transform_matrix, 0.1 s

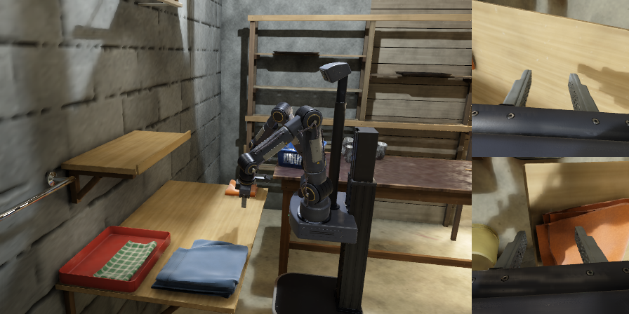R 398 -243 31, -1 37 -93, -3 93 37, 66. L 379 275 131, 10 -42 -90, -2 91 -42, 50. Base. Camera 172 1816 770, 15 -95 -27, -99 -17 2
right matrix: -1.000 -0.026 -0.010 0.398 -0.028 0.927 0.374 -0.243 -0.001 0.374 -0.927 0.031; gripper: 0.066
left matrix: -0.995 -0.019 0.097 0.379 -0.058 0.907 -0.417 0.275 -0.080 -0.420 -0.904 0.131; gripper: 0.050
base: 0.000 0.000 0.000

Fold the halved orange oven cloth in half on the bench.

right matrix: -1.000 -0.026 -0.009 0.399 -0.028 0.933 0.359 -0.239 0.000 0.359 -0.933 0.029
left matrix: -0.995 -0.019 0.097 0.379 -0.058 0.907 -0.418 0.275 -0.080 -0.421 -0.904 0.131
